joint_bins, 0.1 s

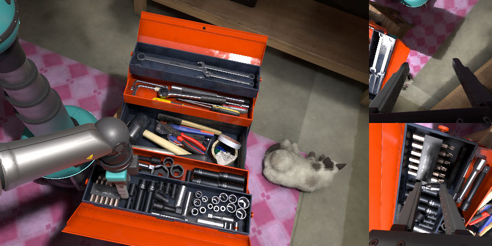R joints 61 105 -87 117 77 -67 38, 220 -468 186, 0 -13 -99, 35 93 -13, 32. L joints 110 37 -86 96 108 -105 62, 398 118 442, 0 0 -100, 0 100 0, 80. Torso joints 264. Camera 228 -680 897, 24 41 -88, 93 -35 9

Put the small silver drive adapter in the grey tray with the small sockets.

127 127 127 127 127 130 128 0 128 128 128 128 128 128 128 255 128
